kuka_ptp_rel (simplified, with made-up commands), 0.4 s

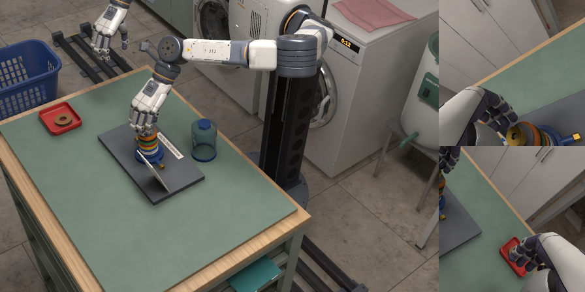R joints 101 46 -82 111 -104 76 -132, 548 -124 1115, 0 1 -100, 94 34 0, 66, tips 15 6 124, 21 87 125, 4 88 126, -12 88 122, -28 90 109. L joints 119 35 -117 103 73 -69 84, 606 154 1060, 0 0 -100, -97 -22 0, 42, tips 15 -19 125, 21 -75 125, 4 -76 125, -12 -76 121, -28 -76 109. Torso joints 690. Base. Camera 1100 1122 2024, -44 -57 -70, -81 59 3

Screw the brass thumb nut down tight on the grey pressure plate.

R: PTP_REL {A1 -0.06, A2 0.13, A3 0.00, A4 0.10, A5 -0.03, A6 -0.07, A7 -0.01}
R: GRIP(66.0)
L: PTP_REL {A1 -1.08, A2 -11.57, A3 -1.05, A4 -10.67, A5 8.85, A6 -18.82, A7 29.13}
L: GRIP(29.0)
L: SET_thumb({thumb_x 0.1, thumb_y -5.1, thumb_z -0.9})
L: SET_index({index_x 0.0, index_y 4.2, index_z -0.4})
L: SET_middle({middle_x 0.0, middle_y 4.1, middle_z -0.5})
L: SET_ring({ring_x 0.2, ring_y 2.8, ring_z 0.1})
